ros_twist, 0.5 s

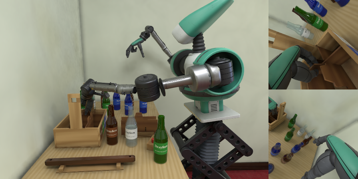R 362 -438 1200, 0 0 -100, 100 0 0, 96, tips 15 -12 123, 23 106 124, 6 106 125, -10 40 66, -21 39 60. L 665 -79 886, 33 -8 -94, 1 100 -8, 8, tips 14 -35 124, 24 -58 126, 6 -58 126, -10 -43 56, -22 -41 51. Base. Camera 411 916 1238, -3 -98 -21, -100 3 -1

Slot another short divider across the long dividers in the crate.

right_twist: {linear: {x: 0.000, y: 0.000, z: 0.000}, angular: {x: 0.00, y: 0.00, z: 0.00}}
right_gripper: {position: 0.096}
right_thumb: {thumb_x: 0.000, thumb_y: 0.000, thumb_z: 0.000}
right_index: {index_x: 0.000, index_y: 0.000, index_z: 0.000}
right_middle: {middle_x: 0.000, middle_y: 0.000, middle_z: 0.000}
right_ring: {ring_x: 0.000, ring_y: 0.000, ring_z: 0.000}
right_little: {little_x: 0.000, little_y: 0.000, little_z: 0.000}
left_twist: {linear: {x: 0.000, y: 0.076, z: 0.135}, angular: {x: 0.00, y: 0.00, z: 0.00}}
left_gripper: {position: 0.017}
left_thumb: {thumb_x: 0.000, thumb_y: 0.000, thumb_z: 0.000}
left_index: {index_x: 0.000, index_y: 0.000, index_z: 0.000}
left_middle: {middle_x: 0.000, middle_y: -0.003, middle_z: 0.000}
left_ring: {ring_x: 0.001, ring_y: 0.003, ring_z: 0.011}
left_little: {little_x: 0.001, little_y: 0.004, little_z: 0.015}
cmd_vel: {linear: {x: 0.000, y: 0.000}, angular: {z: 0.000}}
